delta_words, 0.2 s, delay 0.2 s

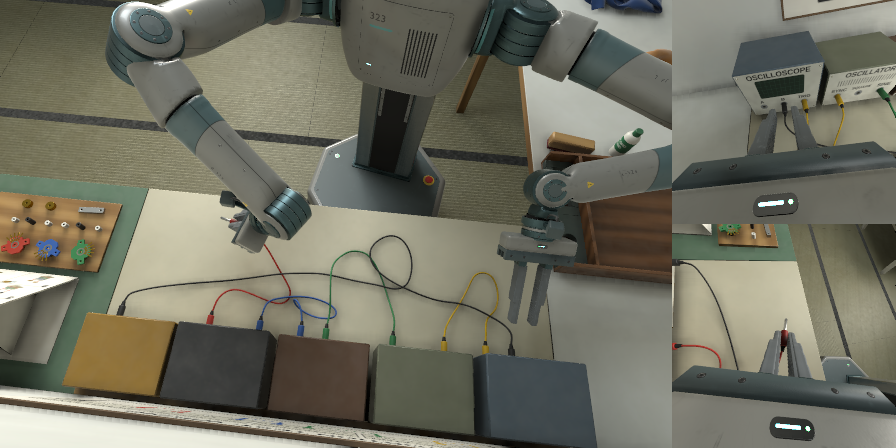R -213 827 373, -51 80 30, 39 -9 91, 13. L 380 814 162, -9 57 -82, -99 0 11, 28. Camera 925, 1 91 41, 100 -1 0

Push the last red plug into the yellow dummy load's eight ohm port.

R left 34 near 27 tipaway 2 ccw 33 tipright 6 close 13 L right 0
